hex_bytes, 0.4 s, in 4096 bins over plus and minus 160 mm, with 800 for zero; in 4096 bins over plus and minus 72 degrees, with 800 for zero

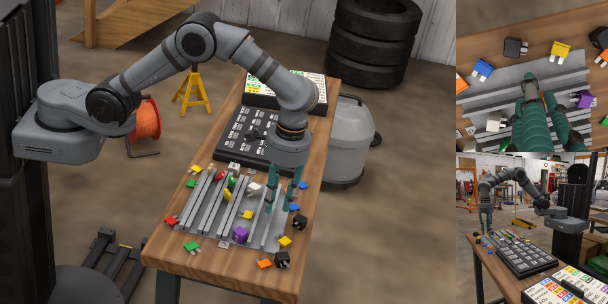R 208 867 1099, 0 100 0, 27 0 -96, 34. Base. Camera 927, 6 55 83, 99 -11 0

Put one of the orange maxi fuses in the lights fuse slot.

9773936C88127DE802D2C800800800
